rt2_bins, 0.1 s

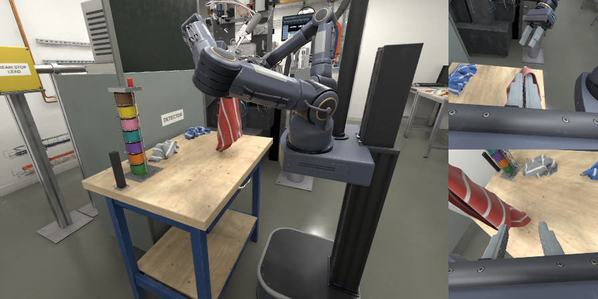R 439 -204 1138, 39 70 -60, 60 -69 -41, 45. L 451 47 1262, 0 -88 -47, -100 0 0, 2. Base. Camera 20 907 1247, 42 -83 -37, -90 -44 -3

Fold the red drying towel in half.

0 128 128 121 133 120 136 152 128 128 131 130 128 128 255 128 128 128
